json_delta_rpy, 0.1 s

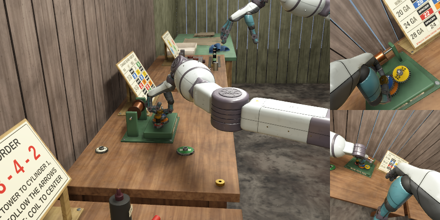R 618 -462 1232, 0 0 -100, 100 0 0, 119, tips 21 -14 152, 30 130 154, 6 130 155. L 940 -236 929, 0 0 -100, -99 -13 0, 15, tips 24 -32 133, 26 -81 135, 9 -55 93. Camera 427 1154 1483, 31 -89 -34, -95 -32 -4

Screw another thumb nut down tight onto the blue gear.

{"left": {"position": {"x": 0.4, "y": -0.1, "z": 0.2}, "rotation": {"roll": -0.2, "pitch": -0.1, "yaw": -3.9}, "grip": 0.12, "index": {"index_x": 0.1, "index_y": -1.1, "index_z": 0.0}}}
